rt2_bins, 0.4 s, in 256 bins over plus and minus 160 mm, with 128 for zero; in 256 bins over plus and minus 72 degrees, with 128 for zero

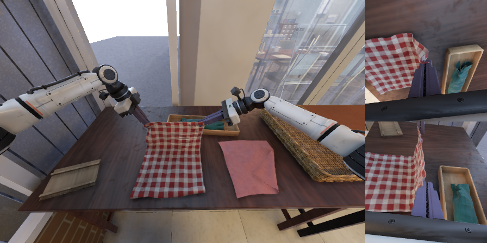R 598 -89 156, 13 80 -58, 99 -15 0, 2. L 595 167 154, 9 -36 -93, 100 1 9, 2. Base. Head 0 40. Camera 155 0 538, 77 0 -64, 0 -100 0

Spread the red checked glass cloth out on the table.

0 133 141 110 122 104 147 254 128 139 110 128 111 130 255 128 128 128 128 128
